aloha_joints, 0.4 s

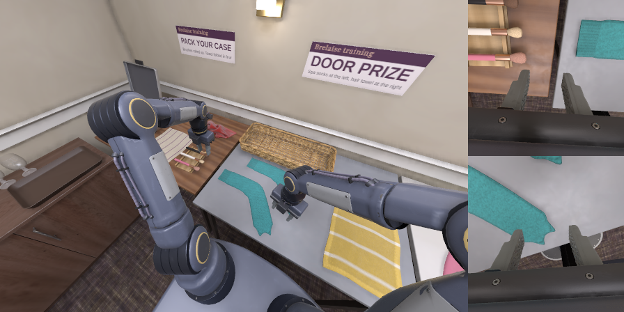R joints -41 33 -4 113 -19 47 69, 346 0 930, 1 1 -100, -29 -96 -1, 56. L joints 26 20 3 90 -21 64 -15, 437 427 971, -1 -1 -100, -1 -100 1, 40. Torso joints 505. Base. Camera 42 40 1518, 59 33 -74, 49 -87 0
[0.451, 0.358, 0.049, 1.566, -0.367, 1.112, -0.265, 0.36, -0.709, 0.579, -0.062, 1.974, -0.329, 0.822, 1.201, 0.51, 0.505, 0.000, 0.000, 0.000]

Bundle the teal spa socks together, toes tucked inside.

[0.299, 0.555, 0.067, 1.480, -0.402, 1.063, -0.068, 0.33, -0.661, 0.631, -0.160, 1.950, -0.305, 0.733, 1.332, 0.33, 0.505, 0.000, 0.000, 0.000]
